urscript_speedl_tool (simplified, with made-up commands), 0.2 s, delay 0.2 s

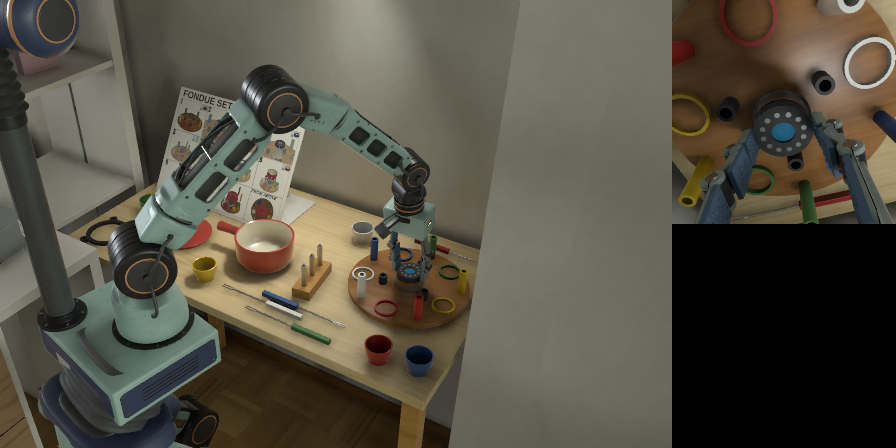R 180 930 1220, 10 98 14, -84 0 55, 59. Base. Camera 997, 1 56 83, 100 -1 0

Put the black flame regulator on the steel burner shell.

speedl(in_tool([0.000, 0.000, 0.000, 0.00, 0.00, 0.00]), a=5)
rq_move(119)
set_base([0.000, 0.000, 0.00])
